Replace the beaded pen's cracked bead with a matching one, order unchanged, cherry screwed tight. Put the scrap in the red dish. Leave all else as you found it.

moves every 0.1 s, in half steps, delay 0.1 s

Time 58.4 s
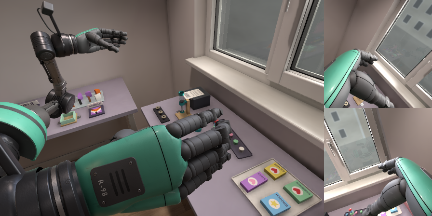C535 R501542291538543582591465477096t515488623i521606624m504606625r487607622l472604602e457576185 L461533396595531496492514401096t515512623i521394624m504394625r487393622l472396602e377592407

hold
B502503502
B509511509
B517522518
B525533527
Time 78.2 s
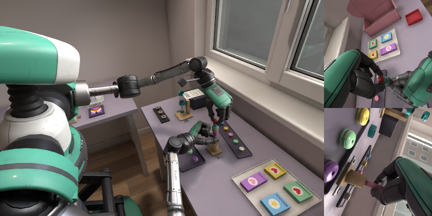C535 R541632371594534503497500600000t516535624i517555625m506545563r490543556l478542551e489610262 L541608373500600500436500577005t514469624i517442625m506456577r491460568l479461561e453588417

Rt503517494i502487495 Lt501503500i499498500
Lt500505500i499496500
Lt499504499i501497499
Lt494501500i506499500
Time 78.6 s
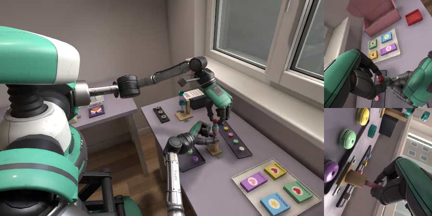C535 R541632371594534503497500600000t516535624i516555625m506545563r490543556l478542551e489610262 L541608373500600500436500577011t516473624i515439626m506455577r491460568l479461561e453588418

Lt488497500i510502500
Lt487494500i512506500
Lt492492500i508507500
Lt500491500i501508499
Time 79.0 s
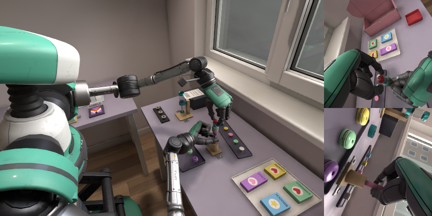C535 R541632371594534503497500600000t516535624i516555625m506545563r490543556l478542551e489610262 L541608373500600500436500577008t505471624i526440626m506455577r491460568l479461561e453588418

Lt507489499i495511497
Lt510488498i493512496
Lt511493499i495509497
hold
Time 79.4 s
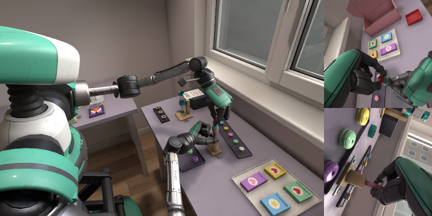C535 R541632371594534503497500600000t516535624i516555625m506545563r490543556l478542551e489610262 L541608373500600500436500577000t504463624i526446625m506455577r491460568l479461561e453588418

Lt510493498i495509496
Lt510492497i494509495
Lt510491497
Lt511489496i496510495
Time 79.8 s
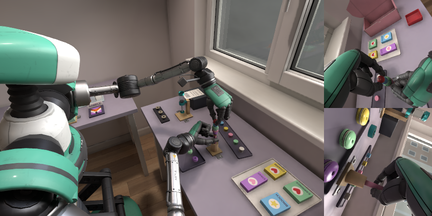C535 R541632371594534503497500600000t516535624i516555625m506545563r490543556l478542551e489610262 L541608373500600500436500577002t507467625i523444626m506455577r491460568l479461561e453588417

Li497511495
hold
Lt507487496i499512496
Lt502501500i499499500
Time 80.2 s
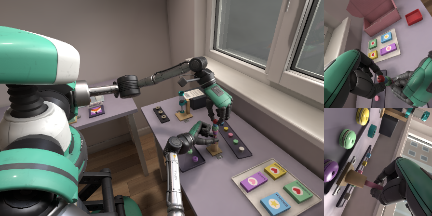C535 R541632371594534503497500600000t516535624i516555625m506545563r490543556l478542551e489610262 L541608373500600500436500577005t514469625i517442625m506455577r491460568l479461561e453588417

Lt501504500i499496500
Lt499505500i499496500
Lt495503500i503498500
Lt490499500i509501500
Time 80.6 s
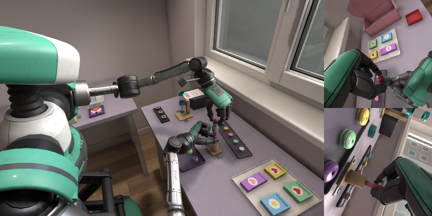C535 R541632371594534503497500600000t516535624i516555625m506545563r490543556l478542551e489610262 L541608373500600500436500577011t516473625i515438625m506455577r491460568l479461561e453588418

Lt487495500i512505500
Lt489493499i510506499
Lt497492499i504507499
Lt505490499i497510498
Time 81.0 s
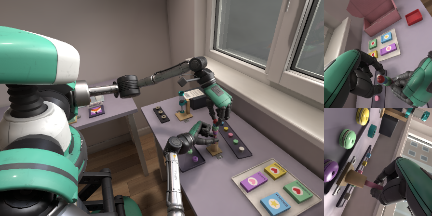C535 R541632371594534503497500600000t516535624i516555625m506545563r490543556l478542551e489610262 L541608373500600500436500577004t501468624i528443625m506455577r491460568l479461561e453588418

Lt510488499i493512497
Lt511493500i494509497
hold
Lt510493498i496508496
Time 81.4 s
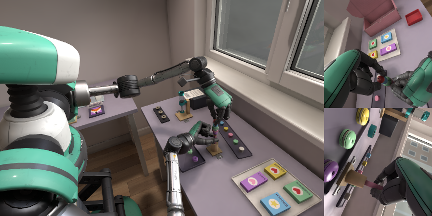C535 R541632371594534503497500600000t516535624i516555625m506545563r490543556l478542551e489610262 L541608373500600500436500577000t504464624i525446626m506455577r491460568l479461561e453588418

Lt510492498i496509496
Lt510491497i495510496
Lt510490496i495510495
Lt510489496
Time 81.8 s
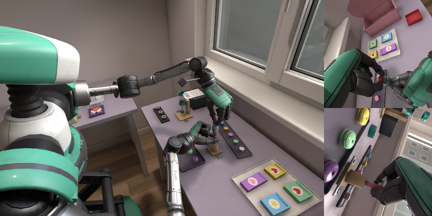C535 R541632371594534503497500600000t516535624i516555625m506545563r490543556l478542551e489610262 L541608373500600500436500577003t508467625i522444626m506455577r491460568l479461561e453588417

Lt509487496i498512495
Li500512496
Lt502500500i499500500
Lt501503500i499497500
